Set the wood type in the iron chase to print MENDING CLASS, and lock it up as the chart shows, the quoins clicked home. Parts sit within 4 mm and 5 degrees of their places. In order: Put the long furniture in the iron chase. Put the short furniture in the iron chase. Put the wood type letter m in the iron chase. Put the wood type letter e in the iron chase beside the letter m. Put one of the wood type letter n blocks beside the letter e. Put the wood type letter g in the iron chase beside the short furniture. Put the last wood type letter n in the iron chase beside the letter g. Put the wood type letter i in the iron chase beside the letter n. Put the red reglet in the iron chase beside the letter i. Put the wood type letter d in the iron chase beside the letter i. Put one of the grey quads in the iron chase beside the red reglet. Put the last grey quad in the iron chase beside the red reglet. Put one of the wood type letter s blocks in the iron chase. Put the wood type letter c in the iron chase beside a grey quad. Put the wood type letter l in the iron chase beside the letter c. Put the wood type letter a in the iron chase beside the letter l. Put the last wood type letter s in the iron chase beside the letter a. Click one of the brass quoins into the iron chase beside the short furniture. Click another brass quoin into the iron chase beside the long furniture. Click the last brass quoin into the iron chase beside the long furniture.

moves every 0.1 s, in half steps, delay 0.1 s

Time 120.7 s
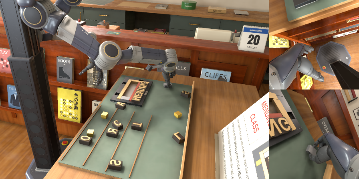C531 R551654527525597506489497599013t515526624i515565626m506543574r490540566l479539560e477590465 L439664554447583481416446501096t515512623i521394624m504394625r487393622l472396602e366603562

Rt501512497i501490497m500500497l500500497
R498496500i501490497m500500497r500500497
R498488500m500500497r500500497l501500497
R498480500m500500497r500500497
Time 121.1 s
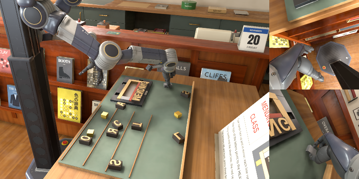C531 R551653527525597506489497599011t515528624i515564625m506543570r490540562l479539557e477590464 L439664554447583481416446501096t515512623i521394624m504394625r487393622l472396602e366603562

R496470498m500500497l501501498
R494462498m500500497r500500497l500500498e502488476
R482464498500504500500
R464472497500508500500m500500497r500501497l500500498
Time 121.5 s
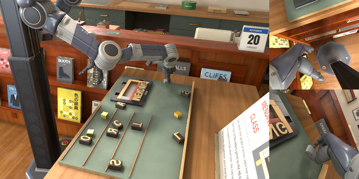C531 R549646527525597505490497599011t515528624i515564625m506543567r490540559l479539554e477589459 L439664554447582481416446501096t515512623i521394624m504394625r487393622l472396602e366603562

R438482493500514500500
R416488489500518500500
R400492490500522500500m500501498r499501499l500501499
R384496490500524500500e429544435
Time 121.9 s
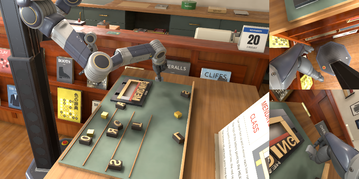C531 R532643524526596501503498600011t515528624i515564625m506543564r490541557l479540552e466597444 L439664554447582481416446501096t515512623i521394624m504394625r487393622l472396602e366603562

R378498490500526500500
R380502490500526502500m500501499r500501499l500501499
R400508492500522502500
R434514495500514500500
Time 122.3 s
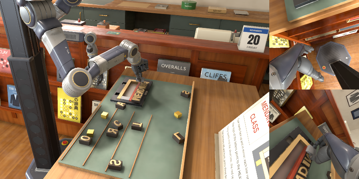C531 R508644522526596497522497597012t515528624i515564625m506545563r490542556l478541551e447609436 L439664554447583481416446501096t515512623i521394624m504394625r487393622l472396602e367604562

R464514499498508502500
R486508500498502502500
hold
hold
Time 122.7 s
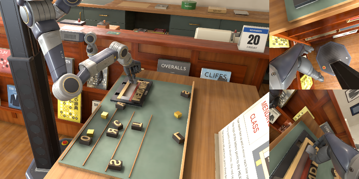C531 R503646522526596496525497597012t515528624i515564625m506545563r490542556l478541551e442611436 L439664554447582481416446501096t515512623i521394624m504394625r487393622l472396602e367604562

hold
R498508500
R500516500
R500520500
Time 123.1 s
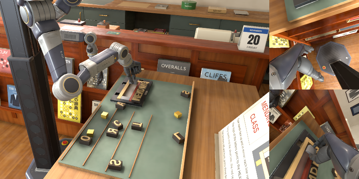C531 R503648522526597496525497597012t515528624i515564625m506545563r490542556l478541551e442612437 L439664554447583481416446501096t515512623i521394624m504394625r487393622l472396602e367604562

R498520500
R498518502
R498514502
R498508500
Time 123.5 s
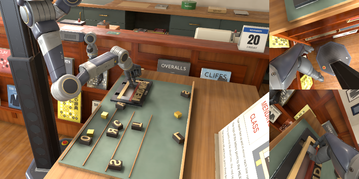C531 R504652522526597496525498597012t515528624i515564625m506545563r490542556l478541551e440613437 L439664554447583481416446501096t515512623i521394624m504394625r487393622l472396602e367604562

R500504500
R500500500
hold
hold
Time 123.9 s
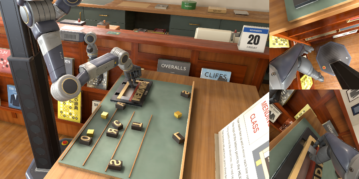C531 R504653522526597496525498597012t515528624i515564625m506545563r490542556l478541551e440613437 L439664554447583481416446501096t515512623i521394624m504394625r487393622l472396602e367604562

R498500500t500506499i501495499
Rt499500500i500499500
Rt500498500i500501500
R498496500t500497500i500503500
R498478500t500496500i500504500
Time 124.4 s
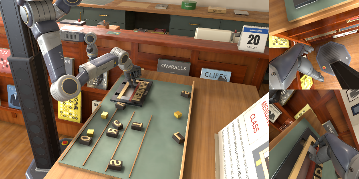C531 R504653521526597496525498597015t515526624i515566625m506545563r490542556l478541551e440613437 L439664554447583481416446501096t515512623i521394624m504394625r487393622l472396602e367604562

R498460498t500492500i500509500m500499503r500499502l500499501
R500462486500504502500t500490500i500511500m500499507r500497503l500499504
R503470466502512504500i500509500m500498507r500499506l500499503e494492482
R509478432502524504500t500495500m500499507r500499504l501499506e468496473
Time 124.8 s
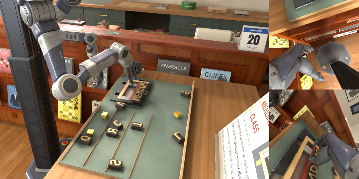C531 R504645518524597496529497596029t515517624i515577625m506544569r490540559l478540554e441611435 L439664554447582481416446501096t515512623i521394624m504394625r487393622l472396602e367604562

R512484402502532506500i500502500m500500505r500500503
R514488388504536508500r500500502
R516488382504538508500r500500502l500500502
R516490382502540506500m500500501r500500502
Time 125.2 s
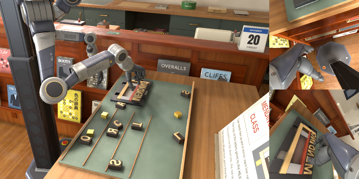C531 R508642494518598493554496584032t515515624i515579625m506544573r490540563l479540558e428612429 L439664554447583481416446501096t515512623i521394624m504394625r487393622l472396602e367604562

R516492384502540506500r500500502
R516494384504540506500r500500502e460494483
R516496382506540506500
R516496380506538506500
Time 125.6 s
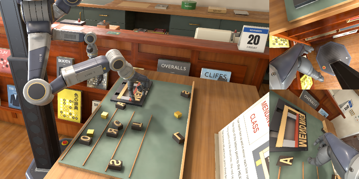C531 R511641467511599492577496564032t515515624i515579625m506543574r490540566l478540559e418611426 L439664554447583481416446501096t515512623i521394624m504394625r487393622l472396602e367604562

R514498382506538506500
R514498384506540504500
R516498382504540504500e492488486
R516500382506540504500e498484482
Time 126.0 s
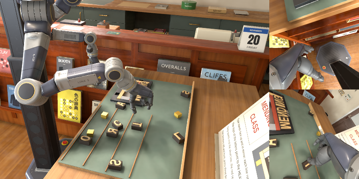C531 R514641441505600495592497538032t515515624i515579625m506543574r490540566l478540559e414610424 L439664554447583481416446501096t515512623i521394624m504394625r487393622l472396602e367604562

R516502382506538502500e500486484
R514504384506538500500e504488484
R512506394506536500500e508488486
R509510424504526500500e508492492
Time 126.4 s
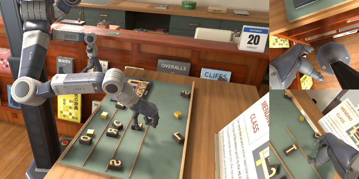C531 R517642415503600500599497510032t515515624i515579625m506543574r490540566l478540559e415606420 L439664554447583481416446501096t515512623i521394624m504394625r487393622l472396602e367604562

R505514456502516500500
R502510480
R498502496498502500500
hold
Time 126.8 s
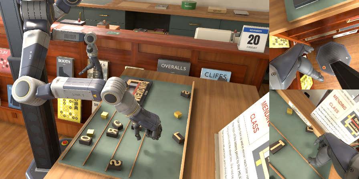C531 R518645409503600501600497502032t515515624i515579625m506543574r490540566l478540559e416606420 L439664554447583481416446501096t515512623i521394624m504394625r487393622l472396602e367604562

hold
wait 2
R500498504
hold
R498496504
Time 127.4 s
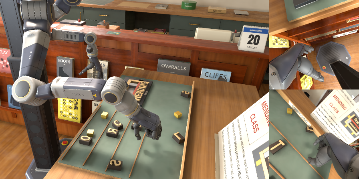C531 R519645409503600500600497502032t515515624i515579625m506543574r490540566l478540559e416606420 L439664554447583481416446501096t515512623i521394624m504394625r487393622l472396602e367604562

L498500502
hold
hold
B500500495
B500500481
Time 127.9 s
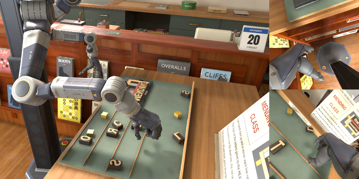C531 R518645409503600500600497502032t515515624i515579625m506543574r490540566l478540559e415606420 L439664553447583481416446501096t515512623i521394624m504394625r487393622l472396602e367604562

B499500463
B499500450
B499500446
R498498502 B499500451
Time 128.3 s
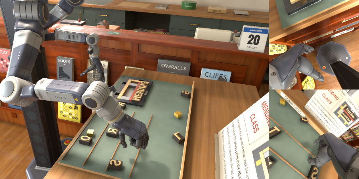C531 R500644393503600500599497488032t515515624i515579625m506543574r490540566l478540559e400606418 L442664547445583488417446513096t515512623i521394624m504394625r487393622l472396602e372603566

B500500464
B500500482
hold
hold
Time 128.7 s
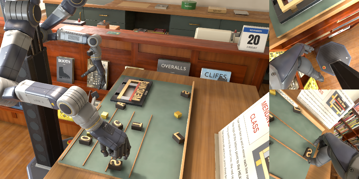C531 R491645386503600500598497481032t515515624i515579625m506543574r490540566l478540559e393606418 L443664544444583492418446519096t515512623i521394624m504394625r487393622l472396602e375604567

hold
hold
R496508500
R494520498498500500500
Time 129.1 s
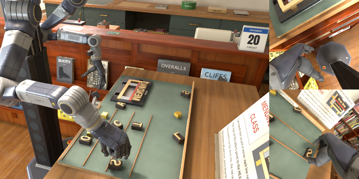C531 R491645386503600500598497482032t515515624i515579625m506543574r490540566l478540559e393606418 L443664544444583492418446519096t515512623i521394624m504394625r487393622l472396602e375604567

R496524498
R498522500
R498520502
R498518504
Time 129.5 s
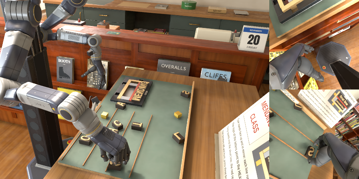C531 R491651386503600499598497482032t515515624i515579625m506543574r490540566l478540559e393608420 L443664544444583492418446519096t515512623i521394624m504394625r487393622l472396602e374604567

R498510502
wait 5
R498496502
hold
hold
hold
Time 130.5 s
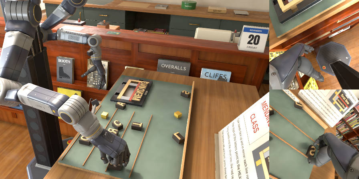C531 R491652385503600499598497482032t515515624i515579625m506543574r490540566l478540559e393608420 L443664544444583492418446519096t515512623i521394624m504394625r487393622l472396602e374604567

Rt500505500i500495500
hold
Rt500505500i500495500
Rt500504500i500495500
Rt500504500i500495500
Rt500501500i500497500
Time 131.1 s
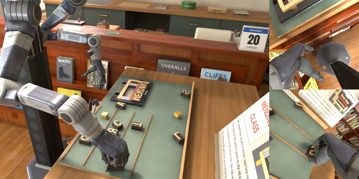C531 R491652385503600499598497482024t515519624i515573626m506543574r490540566l478540559e393608420 L443664544444583492418446519096t515512623i521394624m504394625r487393622l472396602e374604567

R498500502t500506499i501494499m500500498r500500499l500500499
Rt500510498i501489498m500500497r500500497l501500497
R498494502m500500497
R498486502t501512498i501488497m500500497r500500497
R500474502m500500497r500500497l500500498
R498464502i501489498m500500497l500500498
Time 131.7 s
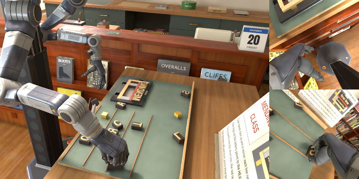C531 R491650385503600499598497482017t515524624i515568624m506543570r490540562l479540556e393608420 L443664544444583492418446519096t515512623i521394624m504394625r487393622l472396602e374604567

R500462512500494500500m500500497r500500497l500500498
R500468528500484500500t500509498i501491498m500500497r500500497l500501498
R503478556500464500500i502490498m500500497l500501498e496490488
R505484590500440500500e502488486
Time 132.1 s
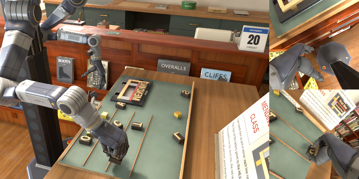C531 R491643389503600499600497491016t516525624i515568625m507544566r490540559l479540554e393606418 L443664544444583492418446519096t515512623i521394624m504394625r487393622l472396602e375604567

R508486614500424500500i501489498m500501498r500501498l500501498e512488488
R510490624500418500500e526488486
R510492626500416500500e540486483
R510492626502416500500m500501499r499501499e552484481
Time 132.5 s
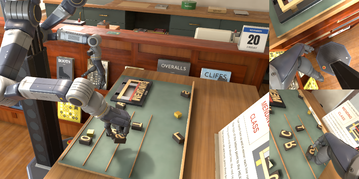C531 R493641414503600500589497546016t516525624i515568625m507544564r490541557l478541552e397603415 L443664544444583492418446519096t515512623i521394624m504394625r487393622l472396602e374604567

R510494626502416500500e566482483
R510496626500414500500e578480489
R510496626500414500500i502489497r500502499e590476497
R508496626502416502500e600476506
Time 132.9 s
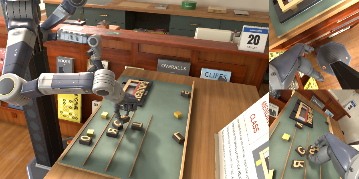C531 R496640441502600502542498591017t516525624i515568625m506545563r490541556l478542551e414599412 L443664544444583492418446519096t515512623i521394624m504394625r487393622l472396602e374603567

R508498626502418502500e608474518
R510500626500418500500e615472532
R510500624500416498500e619470550
R508502624502416500500e619468570
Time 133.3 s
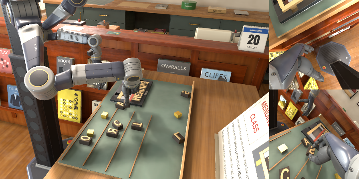C531 R498640468500600502479498598017t516525624i515568625m506545563r490543556l478542551e439593419 L443664544444583492418446519096t515512623i521394624m504394625r487393622l472396602e374603567

R508502626500416500500e617464592
R508504626500418500500e610462614
R508506624500418500500e596460635
R508508620500420498500e580458655 L498500502
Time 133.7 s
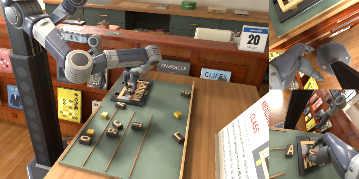C531 R500641495497600502425497566017t516525624i515568625m506545563r490543556l478542551e464584443 L443664544444583492418446519096t515512623i521394624m504394625r487393622l472396602e374603567

R506510602502434498500
R503514570502454498500t499509499
R501514536500474498500
hold
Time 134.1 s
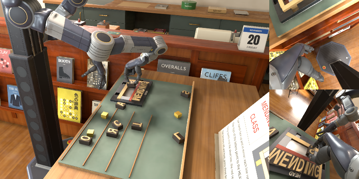C531 R502644515497600501404497528017t515524624i516568625m506545563r490543556l478542551e471579468 L443664545444582492418446519096t515512623i521394624m504394625r487393622l472396602e374603567

hold
hold
hold
hold
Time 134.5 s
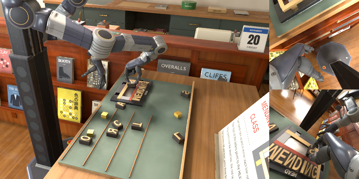C531 R502645515497600501403497526017t515524624i516568625m506545563r490543556l478542551e471579469 L443664544444582492418446519096t515512623i521394624m504394625r487393622l472396602e374603567

hold
R496500498
hold
hold
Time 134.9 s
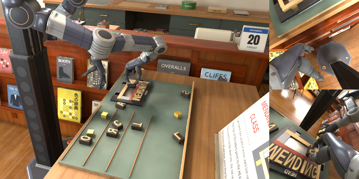C531 R502645515497600501403497526017t515524624i516568625m506545563r490543556l478542551e471579468 L443664545444583492418446519096t515512623i521394624m504394625r487393622l472396602e374603567

hold
R498496496500500502500
R496494490500498504500
R496494480502498506500
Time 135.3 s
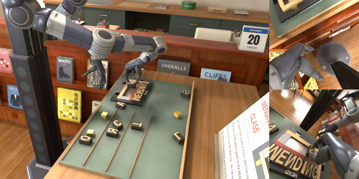C531 R502644514496600501403496525017t515524624i516568625m506545563r490543556l478542551e471579468 L443664545444583492418446519096t515512623i521394624m504394625r487393622l472396602e374603567

R494496468502500508500
R491500458502498512500
R489502454504496514500
R489502454504498514500
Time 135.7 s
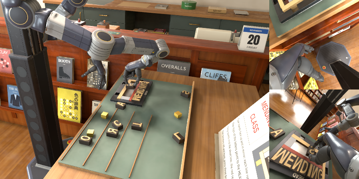C531 R500644506488599504404487524017t515524624i516568625m506545563r490543556l478542551e470580465 L443664545444583492418446519096t515512623i521394624m504394625r487393622l472396602e374603567

R491502458502498514500
R494502468502498510500
R494500478500498506500
R494500488
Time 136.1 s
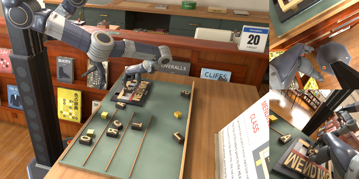C531 R499645498480598505405479522017t515524624i516568625m506545563r490543556l478542551e470581464 L443664545444583492418446519096t515512623i521394624m504394625r487393622l472396602e374603567

hold
R498500500500500500500
hold
R498498500
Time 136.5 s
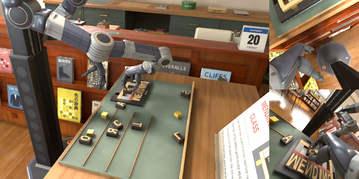C531 R498645498479598505405479522017t515524624i516568625m506545563r490543556l478542551e470581464 L443664545444583492418446519096t515512623i521394624m504394625r487393622l472396602e374603567

hold
R498500500
R498502500498500500500
R498506500
R498508500
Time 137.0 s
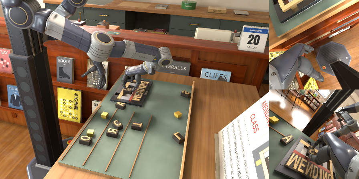C531 R499646498479598504405479522017t515524624i516568625m506545563r490543556l478542551e470581465 L443664545444583492418446519096t515512623i521394624m504394625r487393622l472396602e374603567

R498510500
R498512500
R498512500
R498508500
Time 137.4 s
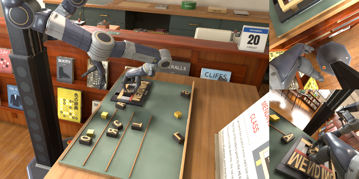C531 R499648498479598504405479522017t515524624i516568625m506545563r490543556l478542551e470581468 L443664545444583492418446519096t515512623i521394624m504394625r487393622l472396602e374603567

R498506500
hold
R496504500t501510497
hold
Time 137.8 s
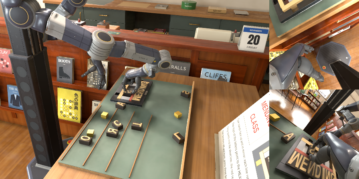C531 R499649498479598504405479522017t515525624i515568625m506545563r490543556l478542551e470581469 L443664545444583492418446519096t515512623i521394624m504394625r487393622l472396602e374603567

hold
hold
R498498500
hold
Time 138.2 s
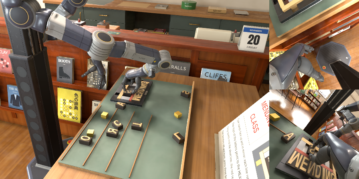C531 R499649498479598504405479522017t516526623i515569625m506545563r490543556l478542551e470581469 L443664545444583492418446519096t515512623i521394624m504394625r487393622l472396602e374603567

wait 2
Ri501489497
Rt500506499i501492498m500499501r500499502l500500501
Rt499500500i500498499m500499505r500497503l501498503
Rt499495501i500504500m500497508r500498508l501497505
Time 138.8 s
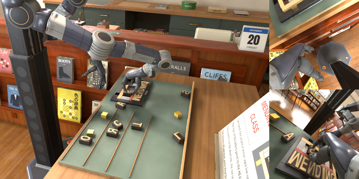C531 R499649498479598504405479522016t516525623i515569625m507545564r490542557l478542552e470581469 L443664545444583492418446519096t515512623i521394624m504394625r487393622l472396602e374603567

Rt499494501i499505500m500499508r500497506l501498506
Ri500505500m500500506r500500503
Rt500494501m500501504r500500502l500500503
Rt499494501i500501500r500500502
